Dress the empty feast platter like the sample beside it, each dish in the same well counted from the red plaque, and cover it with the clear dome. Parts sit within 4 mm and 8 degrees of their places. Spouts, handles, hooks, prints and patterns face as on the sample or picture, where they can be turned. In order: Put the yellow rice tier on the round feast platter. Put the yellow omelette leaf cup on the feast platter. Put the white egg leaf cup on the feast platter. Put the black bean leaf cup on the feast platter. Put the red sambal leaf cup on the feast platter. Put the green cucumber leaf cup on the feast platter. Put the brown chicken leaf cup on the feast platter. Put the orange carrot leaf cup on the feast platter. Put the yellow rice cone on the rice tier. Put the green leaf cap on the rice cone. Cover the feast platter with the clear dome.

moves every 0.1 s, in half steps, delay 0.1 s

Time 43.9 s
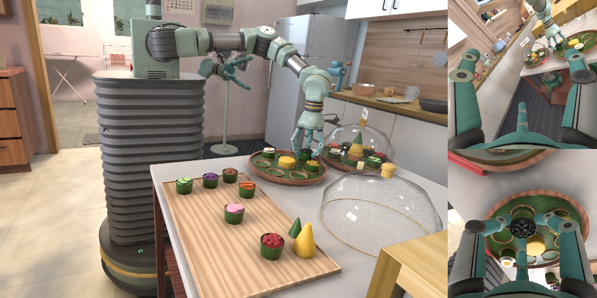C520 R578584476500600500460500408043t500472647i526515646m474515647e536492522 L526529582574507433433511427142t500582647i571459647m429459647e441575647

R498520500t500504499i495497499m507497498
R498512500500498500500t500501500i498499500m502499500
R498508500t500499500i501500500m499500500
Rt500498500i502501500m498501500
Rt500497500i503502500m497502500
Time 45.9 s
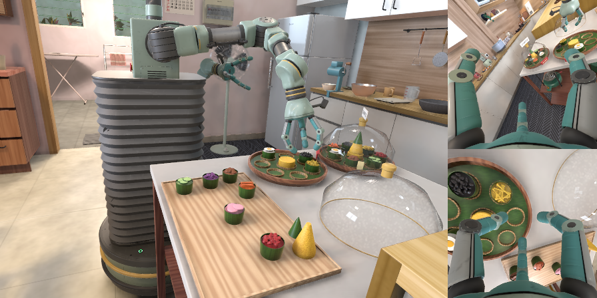C520 R564569443529594479469488406057t500464647i532518647m469518646e536485519 L526529582574507433433511427142t500582647i571459647m429459647e441575647

R417510329476484488500
R419510329484484499500
R421510329491484510500
R423510330501484520500
R423510330508484527500
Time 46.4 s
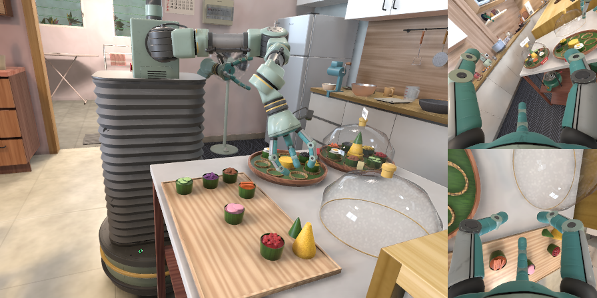C520 R548572407537588470479476405057t500464647i532518647m469518646e540495485 L526529582574507433433511427142t500582647i571459647m429459647e441575647

R423508330516484534500
R421508330520484537500
R425506338521486539500
R429506350520486537500
R440510372517488532500
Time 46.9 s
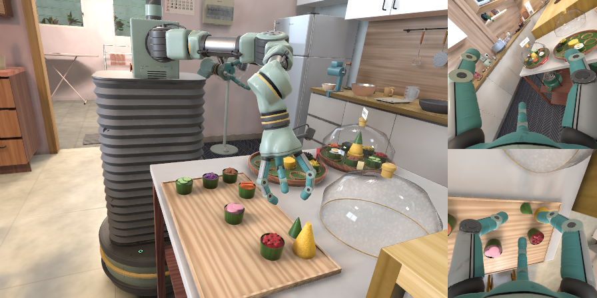C520 R535574378521596482493483402057t500464647i532518647m469518646e531499456 L526529582574508433433511427142t500582647i571459647m429459647e441575647

R453518398514490526500
R467524433509494519500
R482526462506496511500
R491520485
hold
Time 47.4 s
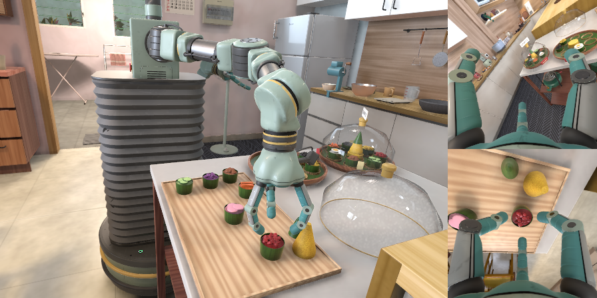C520 R526579359505600492501492400057t500464647i532518647m469518646e514506432 L526529582574507433433511427142t500582647i571459647m429459647e441575647

hold
hold
hold
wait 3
R499496504
hold
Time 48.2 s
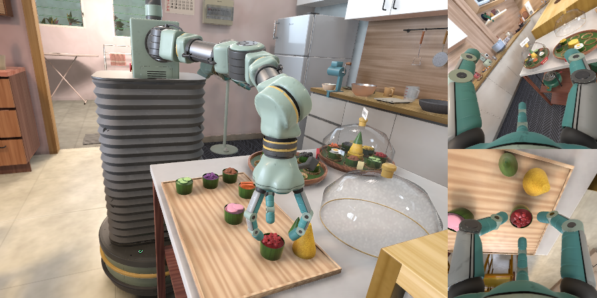C520 R526580358504600493501493400057t500464647i532518647m469518646e513507431 L526529582574508433433511427142t500582647i571459647m429459647e441575647

hold
hold
R496506503
R496518503
R496532503
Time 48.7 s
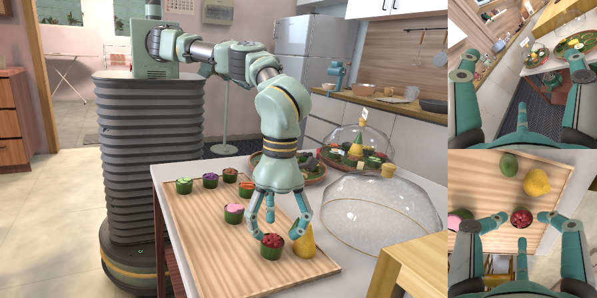C520 R526581359504600493501493400057t500464647i532518647m469518646e513507431 L526529582574507433433511427142t500582647i571459647m429459647e441575647

R498540502
R498536500
R498526500t500505500i496498500m503498500
R498516502t500506500i495497500m504498500
Rt500506500m504498500
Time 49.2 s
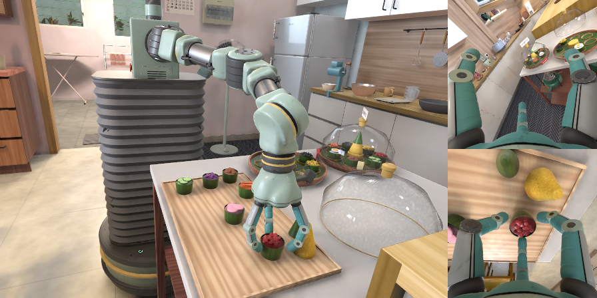C520 R526588359504600493501493400054t500466647i530518647m470517646e511512430 L526529582574508433433511427142t500582647i571459647m429459647e441575647

R498502502t500506500i495497500m504498500
R498496502t500506500i495497500m504498500
R498486502t500503500i498499500m501499500
R501472508t500503498i496497498m504498498
R511444529500502500500t500506497i492495496m507495497
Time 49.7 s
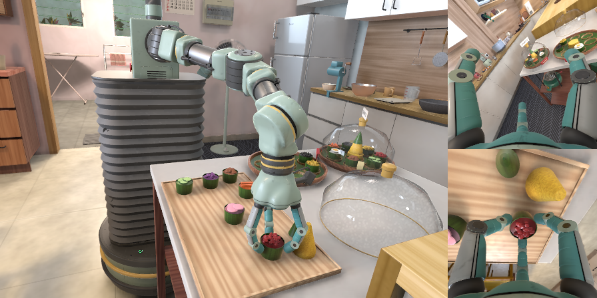C520 R526588359504600493501493400045t500472647i526516647m473516647e511513430 L526529582574508433433511427142t500582647i571459647m429459647e441575647

R522420557500506500500i493495497
R540420595500508500500i493496498m506496498
R554436629498512500500
R565462651498514500500
R569482663500516500500
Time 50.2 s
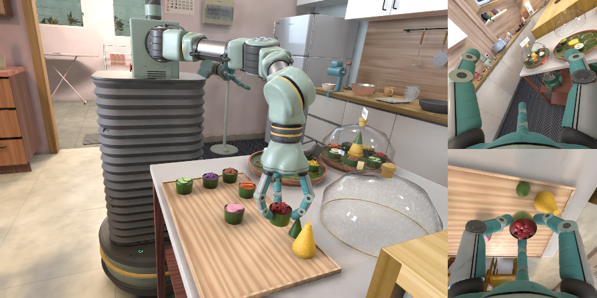C520 R532577373504600492497492400043t500472646i525515646m473515646e523504443 L526529582574507433433511427142t500582647i571459647m429459647e441575647

R570494667500516500500
R570500669502516500500
R569502671500516500500
R571502671500516500500
R571502671500516500500
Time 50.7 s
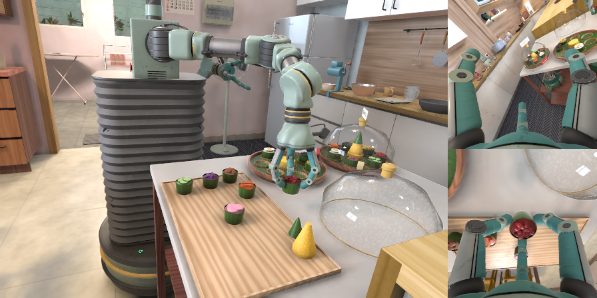C520 R546576405504600491486492401043t500472646i525515646m473515646e538500474 L526529582574508433433511427142t500582647i571459647m429459647e441575647

R571502671502516502500
R570502665502516502500
R564504656502514502500
R553516627500512500500
R538528595
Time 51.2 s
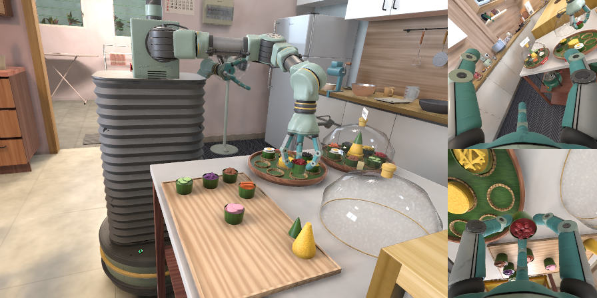C520 R560577436502600492476492403043t500472646i525515646m473515646e540498503 L526529582574507433433511427142t500582647i571459647m429459647e441575647

R522536557500506500500
R511534529
R502522512
hold
Ri494496498m507497499
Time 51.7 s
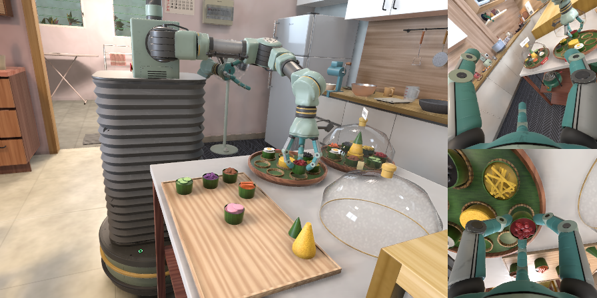C520 R564583446502600491473492404043t500472646i525515646m473515646e539501513 L526529582574507433433511427142t500582647i571459647m429459647e441575647

R498498500
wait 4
R498496498
hold
hold
R498506498
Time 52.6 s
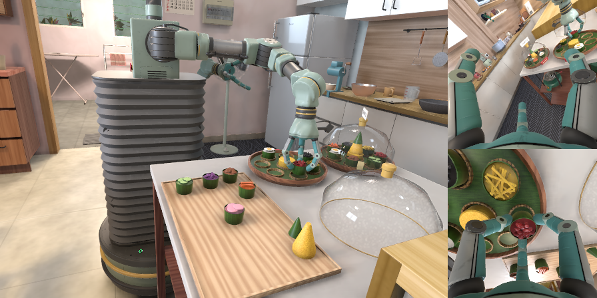C520 R564584446502600491473492404043t500472646i525515646m474515647e539502513 L526529582574507433433511427142t500582647i571459647m429459647e441575647

R500514498500498498500
R498520498
R500518498t500504499i495497498m505497498
R498512500t500501500i498499500m502499500
R498506500t500499500i501500500m499500500
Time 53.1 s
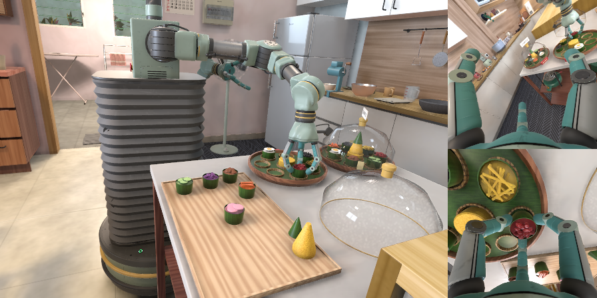C520 R564587445502600491474492404043t500472646i525515646m474515647e539504512 L526529582574507433433511427142t500582647i571459647m429459647e441575647

R498502500t500498500i502501500m498501500
Rt500497500i503502500m497502500
R498498500t500496500i503502500m497502500
R498494500m498501500
R498486500t500497500
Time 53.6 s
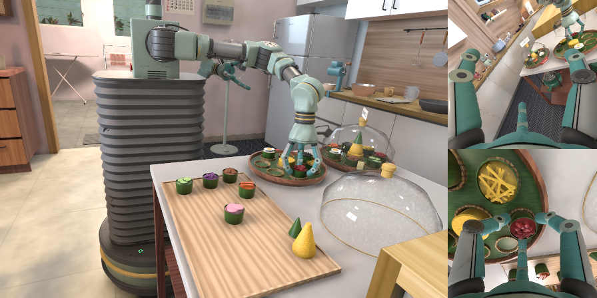C520 R564588445503600491474492404051t500468647i529517647m470517647e539505512 L526529582574507433433511427142t500582647i571459647m429459647e441575647

R496472501
R494442499
R489412498
R468394491502494500500
R436396482502488502500t500498500i502501500m498501500
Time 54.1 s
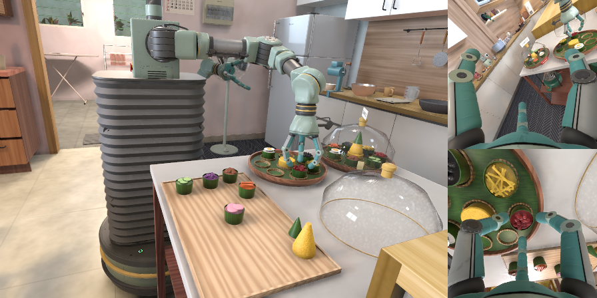C520 R563579445503600491474492404053t500466647i530517647m470517647e539500513 L526529582574507433433511427142t500582647i571459647m429459647e441575647

R397426468503480504500
R365460457503474504500
R344490451505470503500
R333504448505466503500
R329512449505466503500
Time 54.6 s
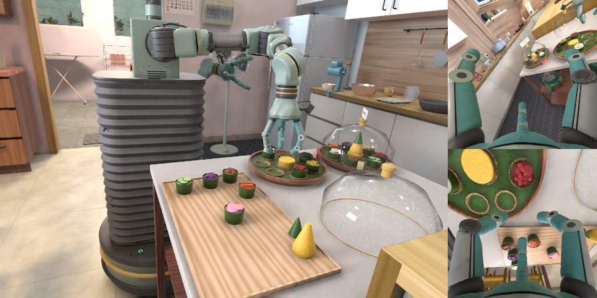C520 R539569437502600494490494401057t500464647i532518647m468518647e539492508 L526529582574507433433511427142t500582647i571459647m429459647e441575647

R329514449505464503500
R329516449503464504500
R329516447503464504500
R327516447503464504500
R329514447505466503500
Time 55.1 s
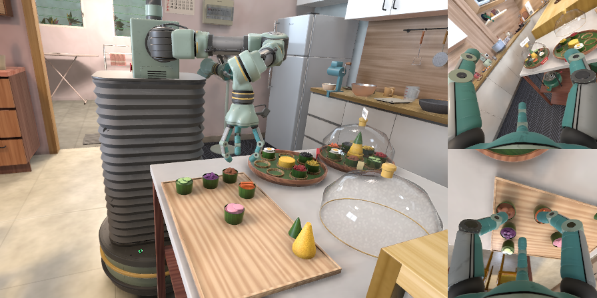C520 R510572428502600497511497401057t500464647i532518647m468518647e540497493 L526529582574507433433511427142t500582647i571459647m429459647e441575647

R334514450505466503500
R342514453504468501500
R370520463502474502500
R402526472502480502500
R441530483
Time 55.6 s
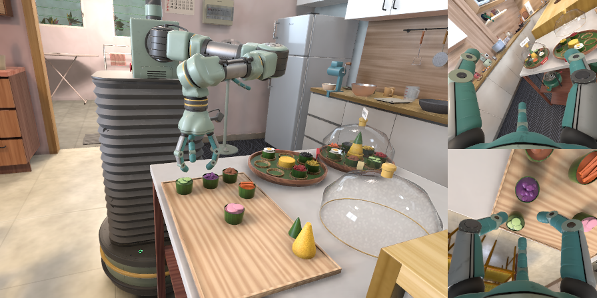C520 R479576418501600500532500405057t500464647i532518647m468518647e533508461 L526529582574508433433511427142t500582647i571459647m429459647e441575647

R468528493
R488520498500496500500
hold
hold
hold
